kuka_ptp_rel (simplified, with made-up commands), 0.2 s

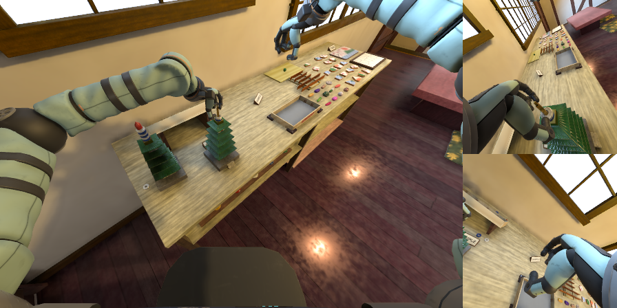R joints 107 53 -76 65 118 -77 34, 661 -161 394, 0 1 -100, 91 42 0, 22, tips 14 16 91, 14 63 92, 5 36 62. L joints 82 49 -61 96 89 -72 72, 570 45 253, -8 -23 -97, -94 34 0, 21, tips 13 -16 91, 14 -63 92, 6 -36 57. Torso joints 239. Base. Head 0 46. Camera 142 -1 596, 60 0 -80, 0 -100 0

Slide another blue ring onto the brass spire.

R: PTP_REL {A1 -0.16, A2 0.09, A3 0.08, A4 -0.02, A5 -0.03, A6 0.04, A7 -0.17}
R: GRIP(22.0)
L: PTP_REL {A1 3.49, A2 1.49, A3 1.42, A4 -1.22, A5 5.62, A6 -2.94, A7 -2.38}
L: GRIP(21.7)
L: SET_middle({middle_x 0.0, middle_y -0.3, middle_z 1.7})
